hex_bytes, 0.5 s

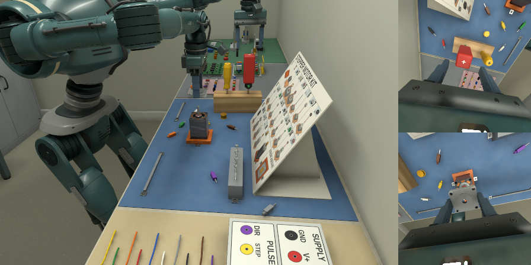R -19 340 895, -1 100 -1, -13 -1 -99, 57. L 174 252 1116, 1 100 0, -100 1 10, 70. Base. Camera 516, -2 48 88, 100 5 0

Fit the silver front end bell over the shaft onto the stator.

7F77FBA1E80080080092E8008008008008008005D0800800800
